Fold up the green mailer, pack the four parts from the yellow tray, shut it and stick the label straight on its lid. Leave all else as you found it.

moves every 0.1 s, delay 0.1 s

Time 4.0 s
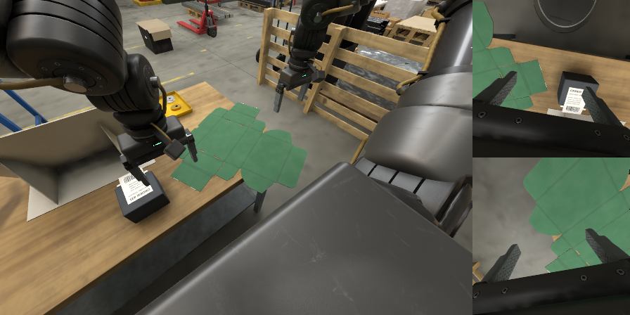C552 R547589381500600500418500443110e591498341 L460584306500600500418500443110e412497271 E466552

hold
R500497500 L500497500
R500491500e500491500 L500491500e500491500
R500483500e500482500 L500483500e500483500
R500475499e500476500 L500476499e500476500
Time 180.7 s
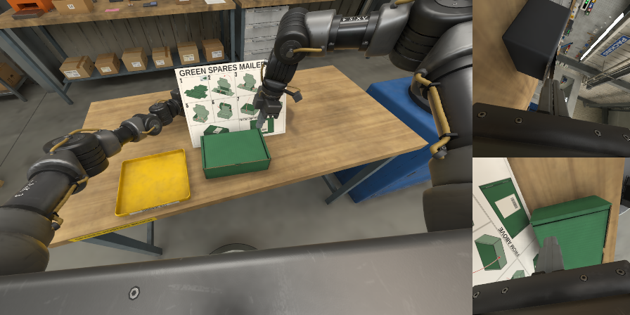C554 R520609362483599497519500402000e583524333 L453616427552516584494403522000e399585312 E495555

L485452490491500498500e466457496
L466463481
L449482472
L438495466
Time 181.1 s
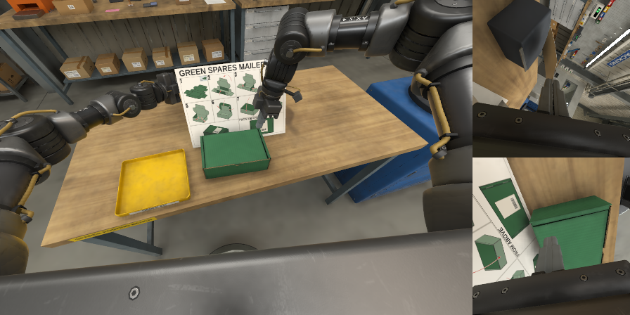C554 R520609363483599497519500402000e582524333 L444601422552524582492406533000e385570310 E495555

L440497462500501500500
L455497453
L474498442e456493452
L495499434e462494453
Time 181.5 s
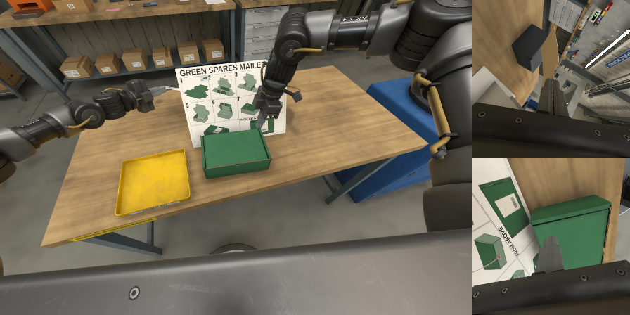C554 R520609362483599497519500402000e583524333 L424600405552525582492406534000e366568294 E495555

L509500431
L517500430
L519501431
L519500431
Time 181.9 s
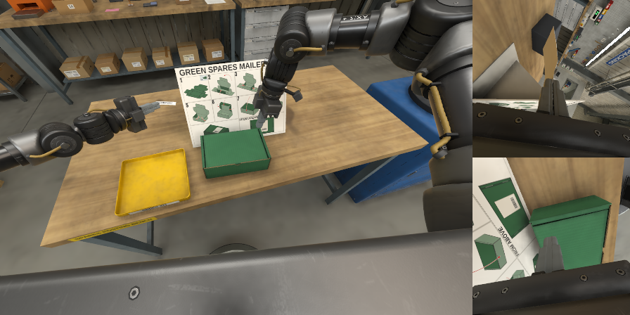C554 R520608363483599497519500402000e583524333 L426599378552525582492406533000e353566276 E495555

L518500435e486499467
L512500458
L506500482
hold
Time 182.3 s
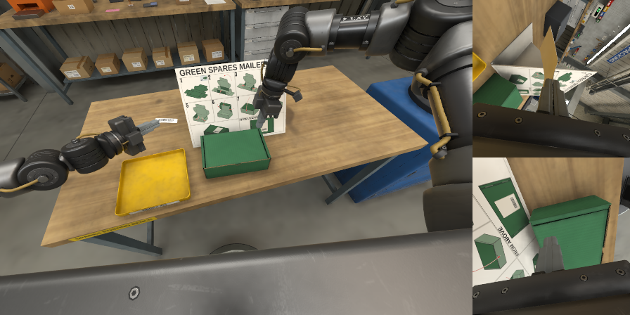C554 R520608363483599497519500402000e583524334 L432599357552524582492406533000e347566263 E495555

hold
hold
L500500499 B496500500
B484500499
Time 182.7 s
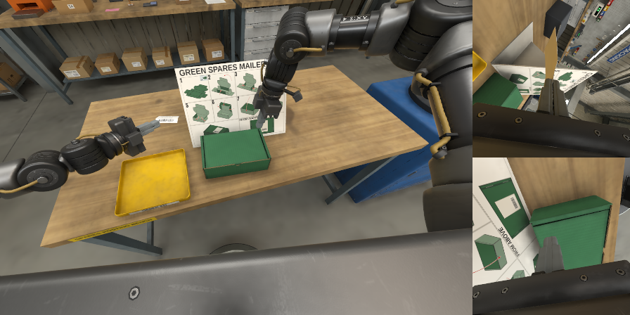C554 R520609362483599497519500402000e583524333 L432599357552524582492406533000e347566263 E495555

B467500499
B455500500
B450500500
B453500500
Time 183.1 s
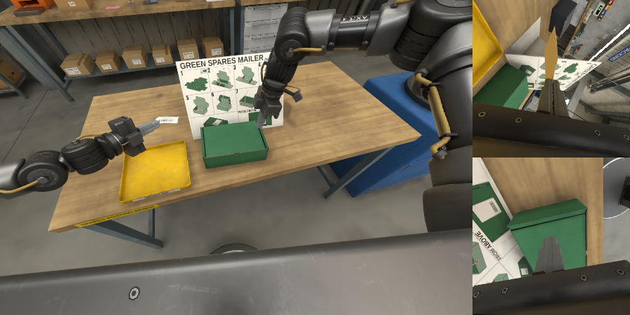C554 R520609362483599496519500402000e583524335 L432600357553524582492406533000e347566265 E495555

B464500500
B480500500
hold
hold
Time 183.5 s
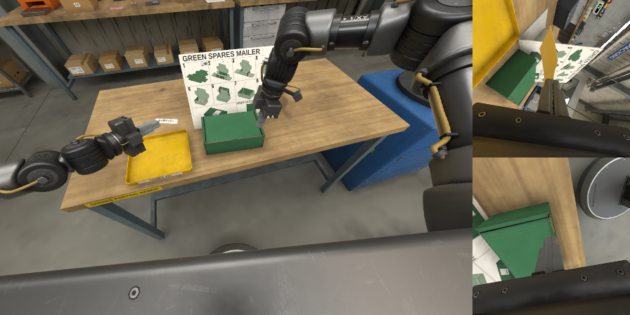C554 R520608363483599497519500402000e583524335 L432599357552524582492406533000e347566264 E495555

hold
hold
R500498502 L504498498
R497499525 L523498501502501499500
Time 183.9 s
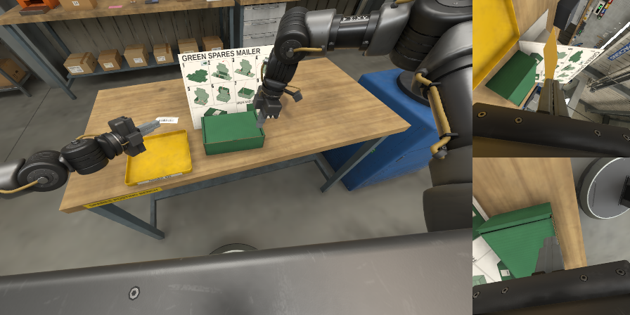C554 R520608363483599497519500402000e583524333 L432599357552524582492406533000e347566263 E495555

R495500551 L545498505503501499500
R493501563 L556498506503502498500
R494501562e440507505 L555496506503502498500
R495499542e453505502 L554495504503501498500e530522539
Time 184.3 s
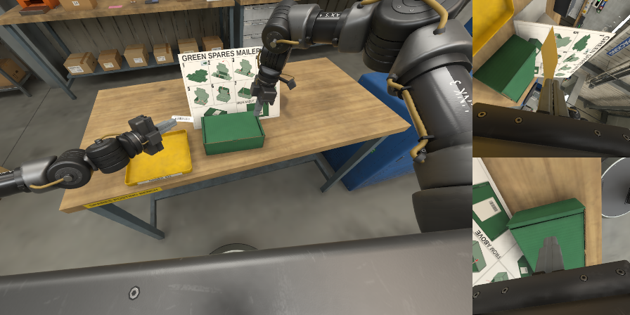C554 R518609381483598496519499402000e571526335 L449599358555520581491405530000e352572272 E495555

R497496520502499500500 L557494502504501498500e536523541
L560496503504502498500
L561499506504502499500
L560504511503501498500
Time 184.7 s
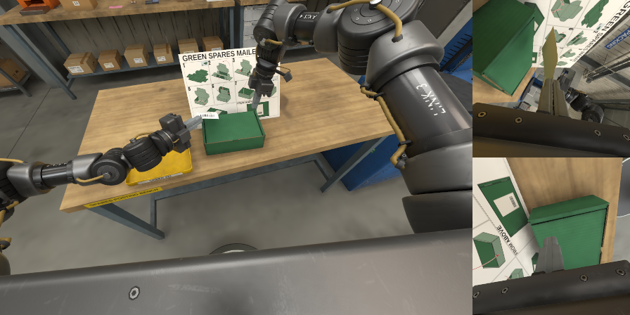C554 R518608389483599497520500402000e558527336 L472597360557515581489404526000e366581289 E495555

L556509514
L539509511e539519520
L519504505500500499500e519507510
Le504501502
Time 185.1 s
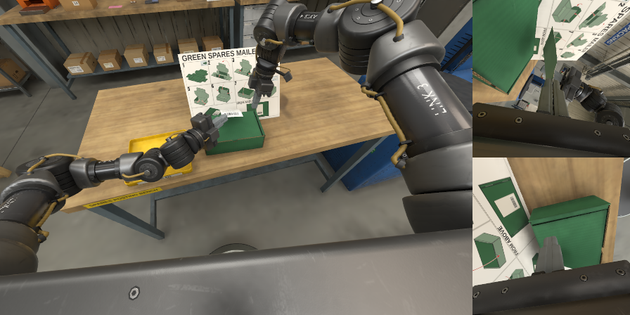C554 R517608389483599497519500402000e559527335 L491600365557513581488404524000e385592299 E495555

hold
hold
hold
hold
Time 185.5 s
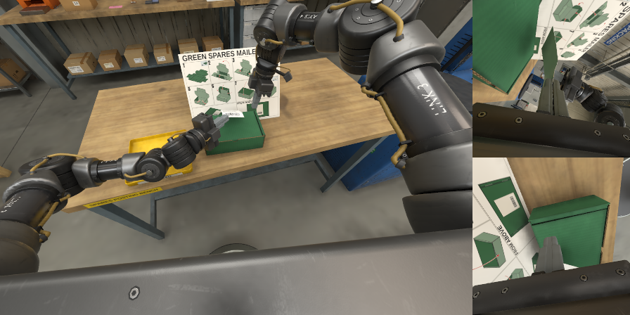C554 R518608389483599497519500402000e559527336 L491600365558512581487404524000e386592300 E495555

R501500499
L499499499
R500499499
hold
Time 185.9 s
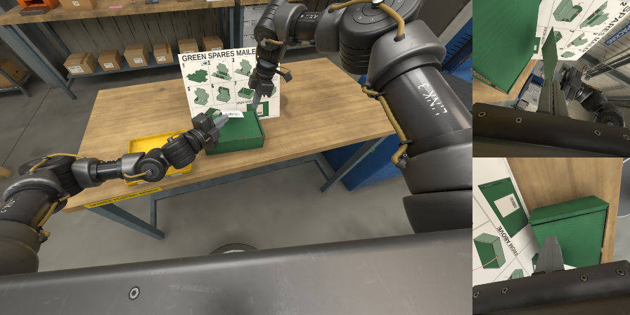C554 R518608389483599497519500402000e559527336 L491600365558512581487404524000e385592300 E495555

hold
hold
R480502496 L500509501
R460504493 L500517502501500499500
R447506491500501500500 L500522501500501499500
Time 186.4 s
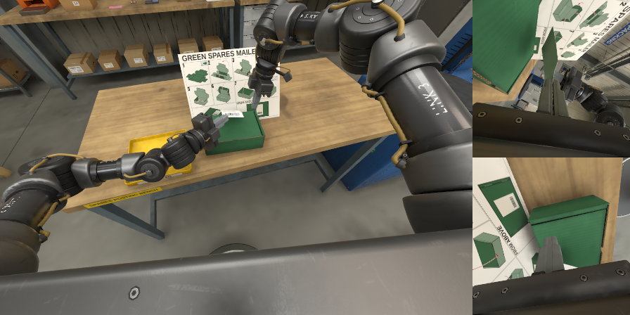C554 R515608389483599497519500402000e557527336 L491601365558512581487404524000e385593300 E495555

R447505492 L500521499499501501500
R450507492 L501519496498500503500
R456509493 L502517494497500505500e501501500
R469516495500500501500 L502516494497500505500e501498502
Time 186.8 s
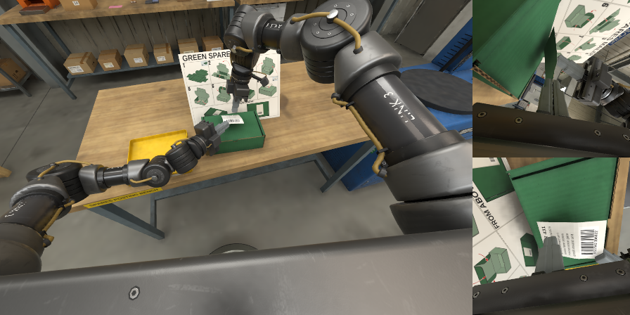C554 R495611385483599497518500402000e541531334 L491609365558514580488404525000e387597297 E495555

R483523497 L501514496497500505500
R494522500 L501511498498500504500
R499515501
R500510500
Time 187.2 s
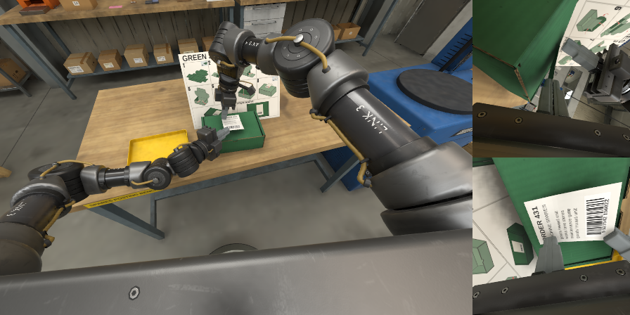C554 R486618384483598497518500402000e532538332 L492615363557520580494404528000e387597298 E495555

R500509499
R500508499
hold
hold
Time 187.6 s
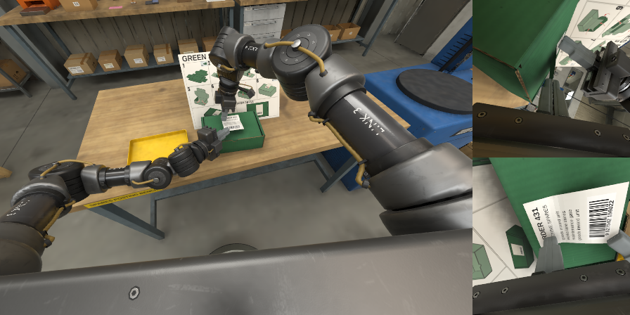C554 R486620384482598498518501402000e532539333 L492615364557521580495404528000e387597299 E495555

L500501501
hold
hold
hold
L500500501500500500512
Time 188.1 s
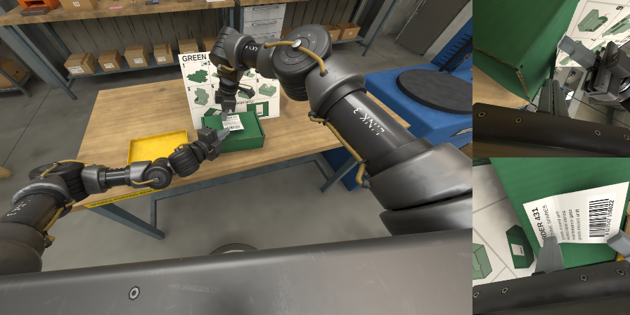C554 R486620385482598498518501402000e532539333 L492615364557521580495404528000e387597299 E495555

hold
hold
hold
L500500498
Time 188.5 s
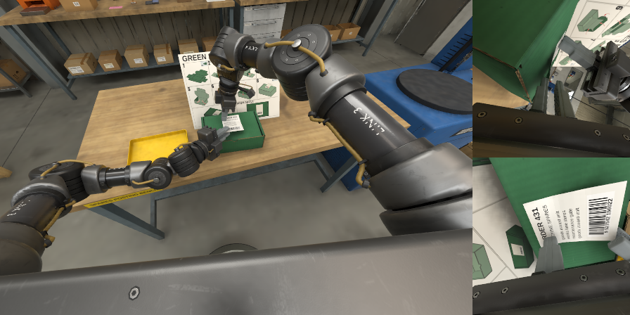C554 R486620384482598498518501402000e532539333 L492615364557520580495404528012e387597299 E495555

L501498491
L502496485
L503495484
L503495487
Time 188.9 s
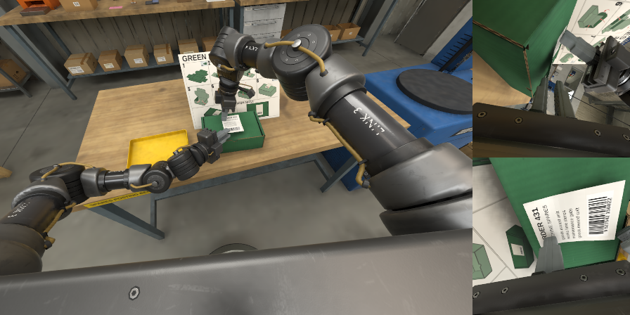C554 R486620385482598498518501402000e532539333 L492614359557520580495404528012e387598298 E495555

hold
hold
hold
hold
L500501501
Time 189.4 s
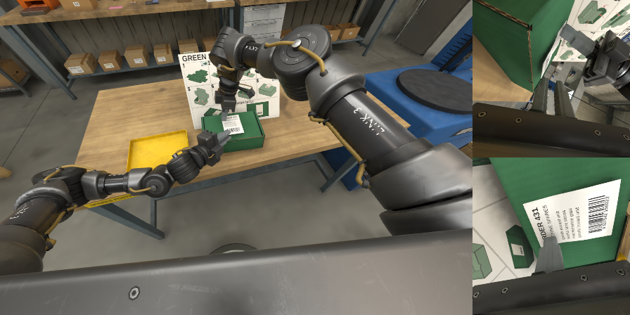C554 R486620384482598498518501402000e532539333 L493613357557520580495404528012e387600297 E495555

L500502502
hold
hold
hold
R502500497 L492488492500500500506
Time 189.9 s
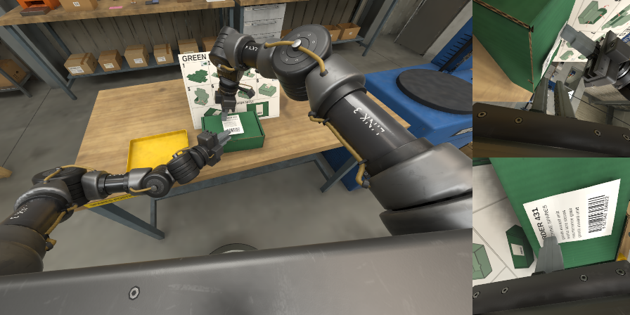C554 R486620384482598498518501402000e532539333 L493613357557520580495404528012e387600297 E495555

R505493493 L485475483500500500516
R508492484 L478463478502500500500e475484492
R509494476 L475457476505500501523e474483490
R508501477 L472452477508500501500e472484486
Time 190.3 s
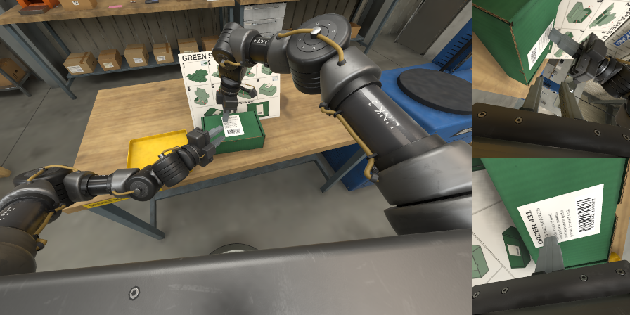C554 R488618380483598497518500402000e538536334 L487603350557519580495404527035e382597294 E495555

R505506484 L472453479509500501500e474487484
R502511493 L480469487507500501500
R500511498
R500508500 L499498500
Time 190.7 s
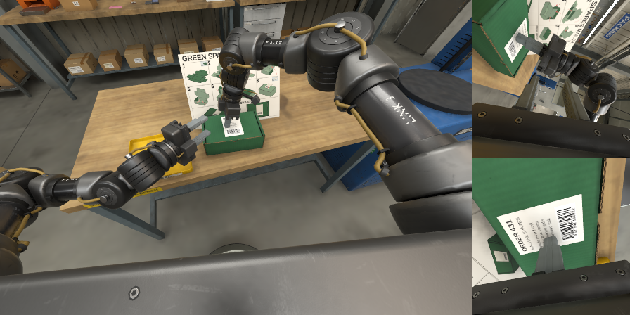C554 R490620375483598497518501402000e547536336 L477588343557513582497402517040e372591289 E495555

hold
hold
R500506499
R499499497
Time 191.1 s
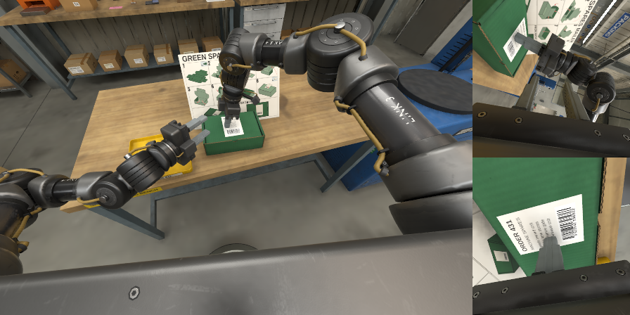C554 R490620375482598498518501402000e547536336 L477587343557512582497401517040e372591289 E495555

R498492494
R501491485499500500500
R506494477
R507502477
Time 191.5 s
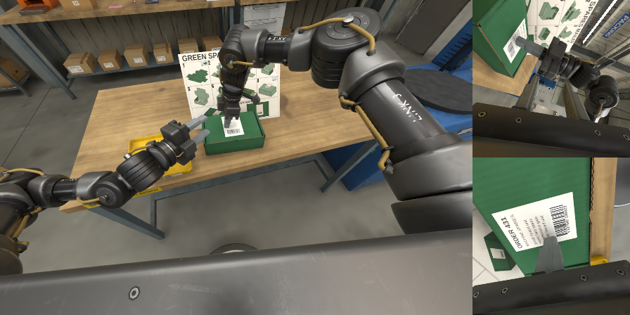C554 R490618370483598497518500402000e549534336 L477587343557512582497402517040e372591289 E495555

R505507485
R502511493
R500511498
R500508499
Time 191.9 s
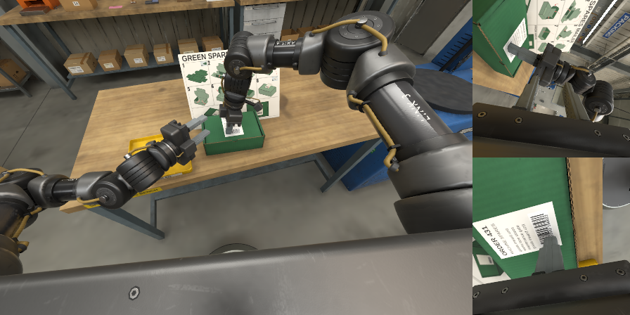C554 R491620365483598497518500402000e555535337 L477587343557512582497402517040e372591289 E495555

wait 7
L500500501
hold
hold
R502498501
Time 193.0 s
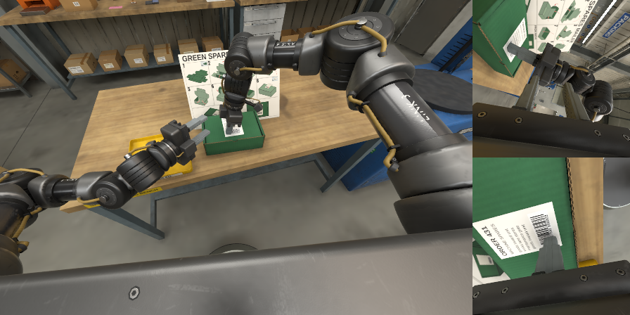C554 R492621366483598497518501402000e555536337 L477587343557512582497401517040e372591289 E495555

R506491503
R514489510
R521494515
R520502515
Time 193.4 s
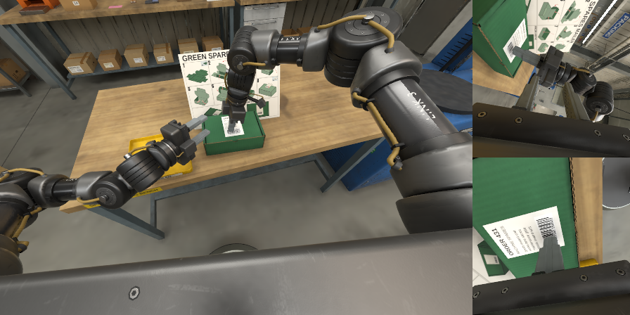C554 R495618368483598497518500402000e557534337 L477587343557512582497402517040e372591289 E495555

R513508511
R506511506
R502511502
R500507499
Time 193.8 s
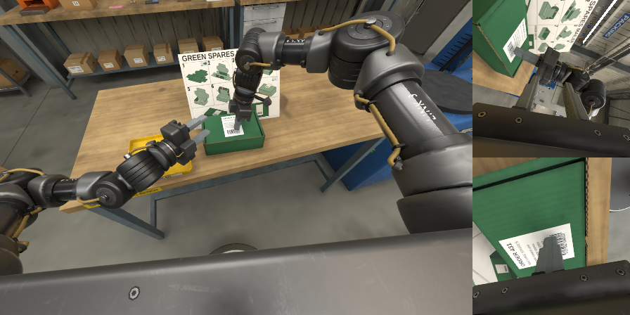C554 R500620371482598496518500402000e559536337 L477587343557512582497402517040e372591289 E495555

R500506500
R500499501
R499492505
R497490515
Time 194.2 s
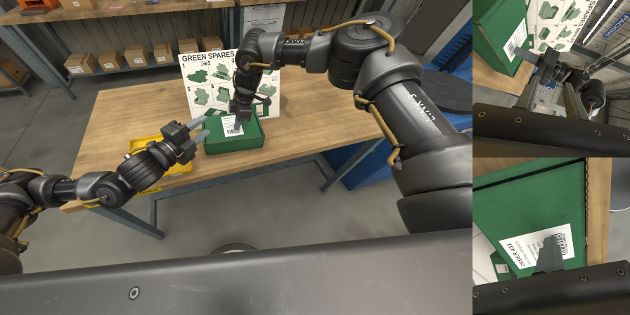C554 R500620372483598497518500402000e559536337 L477587343557512582497402517040e372591289 E495555

R496494523
R496502522
R497507516
R498510508
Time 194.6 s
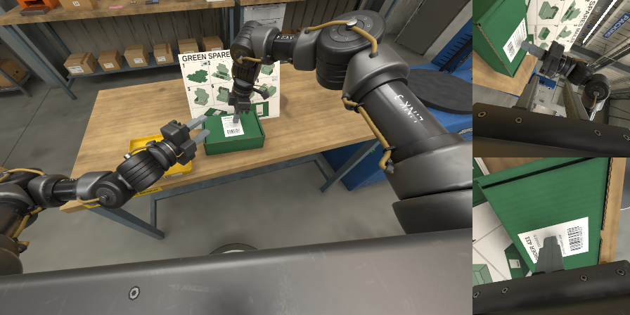C554 R499619380483598496518499402000e552535337 L477587343557512582497401517040e372591289 E495555

R500510503
R500508500
hold
hold
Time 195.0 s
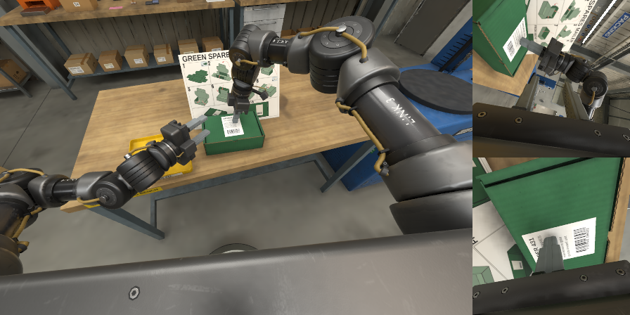C554 R498620382482598497518500402000e549538337 L477587343557512582497401517040e372591290 E495555

R506485501500500500512
R515464501500500500528e517470497
R533456502e532464497
R549465500499500500540e542473497
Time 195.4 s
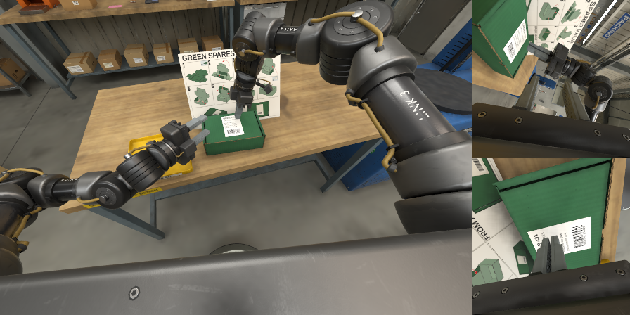C554 R502611381483598497518500402011e552532336 L477587343557512582497402517040e372591288 E495555

R558475502499500500527
R559480503500500500528
R559482504
R556482502
